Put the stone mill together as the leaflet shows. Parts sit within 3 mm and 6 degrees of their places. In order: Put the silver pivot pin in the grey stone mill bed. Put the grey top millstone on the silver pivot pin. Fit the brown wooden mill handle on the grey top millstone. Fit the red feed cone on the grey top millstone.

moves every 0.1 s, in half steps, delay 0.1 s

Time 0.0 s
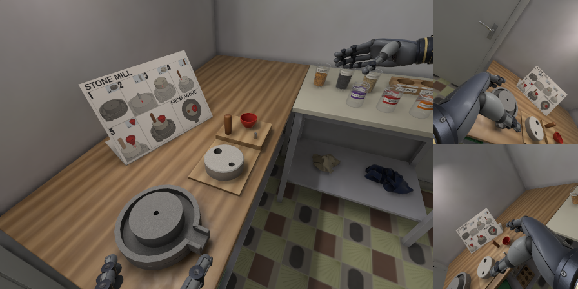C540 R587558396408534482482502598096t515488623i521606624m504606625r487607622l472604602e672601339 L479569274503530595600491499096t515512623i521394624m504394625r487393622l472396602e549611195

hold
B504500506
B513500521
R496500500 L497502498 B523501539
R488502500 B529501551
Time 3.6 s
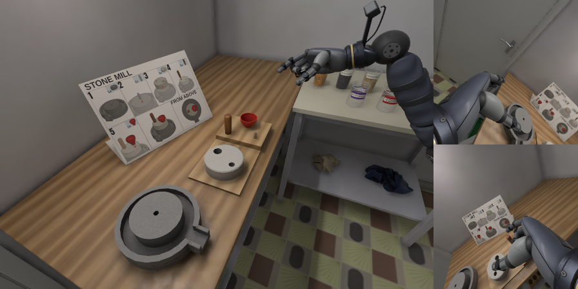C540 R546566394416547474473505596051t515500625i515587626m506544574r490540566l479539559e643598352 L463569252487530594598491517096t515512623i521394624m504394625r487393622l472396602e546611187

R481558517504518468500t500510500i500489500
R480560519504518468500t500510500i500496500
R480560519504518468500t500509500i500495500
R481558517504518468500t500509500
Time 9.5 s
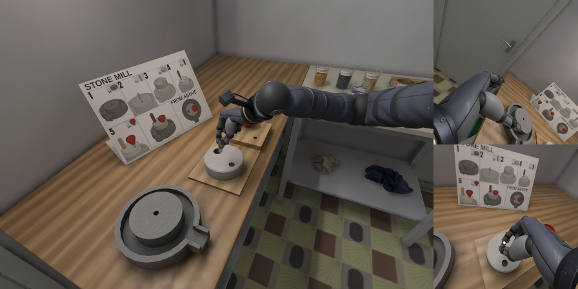C540 R493602367464592484458500591001t515536624i516558625m507545563r490543556l478542550e590588379 L463569252487530594598491517096t515512623i521394624m504394625r487393622l472396602e546611187

R428488420499468502500
R428490420500468500500
R430494421500468500500
R430498421499468502500
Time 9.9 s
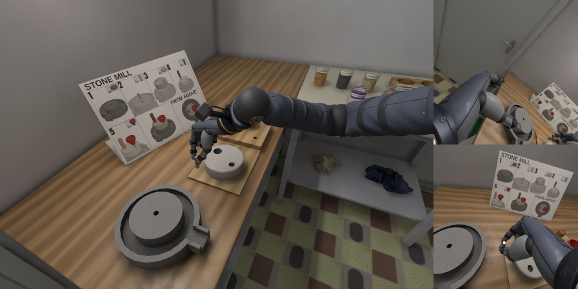C540 R478600349469592475437500578001t515536624i516558625m507545563r490543556l478542550e573590371 L463569252487530594598491517096t515512623i521394624m504394625r487393622l472396602e546611187

R431502420499468502500
R431506422499470502500e438496463
R434508426499472502500
R447514443499478502500
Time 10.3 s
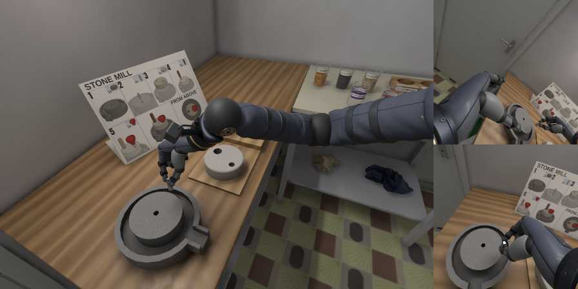C540 R460601329477592468419500559001t515536624i516558625m507545563r490543556l478542550e558590363 L463569252487530594598491517096t515512623i521394624m504394625r487393622l472396602e546611187

R470526464500486500500
R487526486500494500500
R497514496
hold
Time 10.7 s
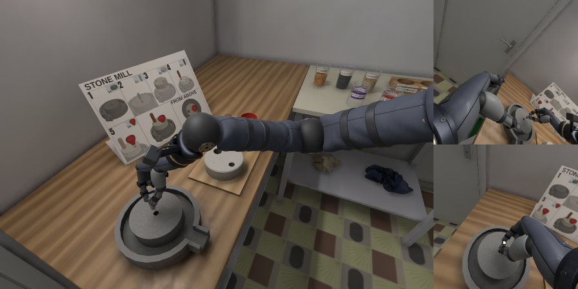C540 R456605324479592466415500553001t515536624i516558625m507545563r490543556l478542550e556591359 L463569252487530594598491517096t515512623i521394624m504394625r487393622l472396602e546611187

R502502501
hold
hold
Rt503511496
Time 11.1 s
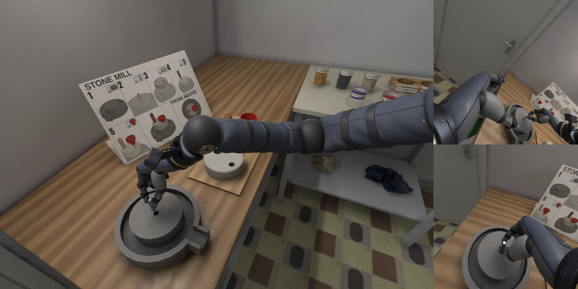C540 R456606324479592466415500553001t515536624i516558625m507545563r490543556l478542550e556591359 L463569252487530594598491517096t515512623i521394624m504394625r487393622l472396602e546611187

hold
R500500500
R503506499500498500500t501510497i502489496
R503514499
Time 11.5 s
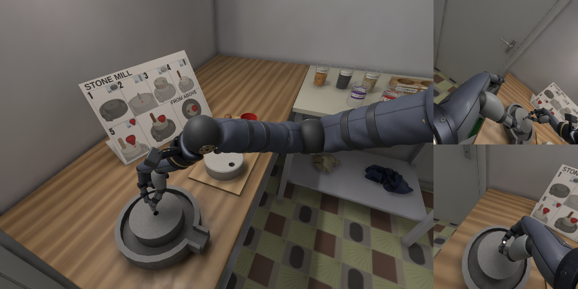C540 R456606324479592466415500553000t516536624i516558626m507545563r490543556l478542550e556591359 L463569252487530594598491517096t515512623i521394624m504394625r487393622l472396602e546611187

R503520499
R500522500
R500522500
R501522498
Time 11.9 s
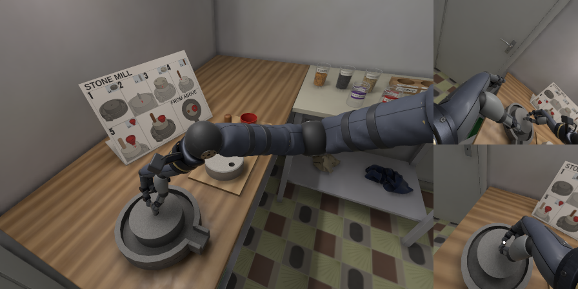C540 R456610324479592466415500553000t516536624i516557625m507545563r490543556l478542550e558593359 L463569252487530594598491517096t515512623i521394624m504394625r487393622l472396602e546611187

R501520498
R500518500
R500512500
hold
